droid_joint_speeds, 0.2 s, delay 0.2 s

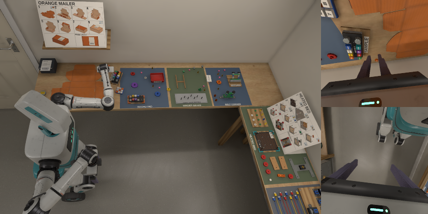R joints -11 136 44 121 -38 86 -128, 303 -217 1064, 0 0 -100, 0 100 0, 128. L joints 84 -5 87 106 -76 -60 -14, 329 675 871, 2 56 -83, -100 3 -1, 27. Torso joints 276. Base. Camera 511 -583 2394, 13 50 -86, 99 -10 10

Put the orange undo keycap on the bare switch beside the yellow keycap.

[0.00, -0.01, 0.00, 0.00, 0.00, 0.00, 0.00, 0.00, 0.18, 1.02, 0.07, -0.76, 0.37, -0.52, -1.38, 0.79, 0.000, 0.000, 0.000, 0.00]
